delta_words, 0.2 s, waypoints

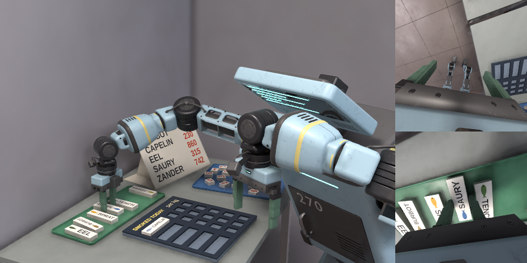R -306 716 1520, -1 100 0, 50 1 87, 36. L 134 492 1005, 0 100 0, -57 0 82, 110. Base. Camera 741, 0 28 96, 100 0 0

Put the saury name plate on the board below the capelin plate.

R up 10 tipaway 0 close 9 B500500500
